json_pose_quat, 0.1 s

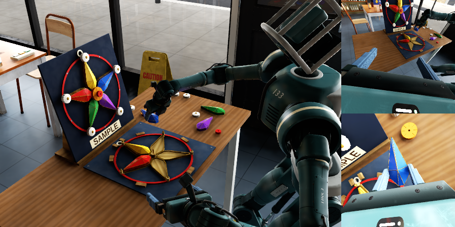R 595 -283 83, 34 -36 -87, -72 -69 0, 52. L 437 421 289, 50 -79 -36, -87 -48 -13, 110. Base. Camera 361 1120 975, 9 -84 -53, -100 -10 -1
{"right": {"position": [0.595, -0.283, 0.083], "rotation": [0.099, 0.888, -0.381, 0.236], "gripper": 0.052}, "left": {"position": [0.437, 0.421, 0.289], "rotation": [0.241, 0.692, -0.447, 0.514], "gripper": 0.110}, "base": [0.000, 0.000, 0.000]}

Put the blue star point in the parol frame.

{"right": {"position": [0.601, -0.256, 0.083], "rotation": [0.120, 0.852, -0.457, 0.226], "gripper": 0.048}}
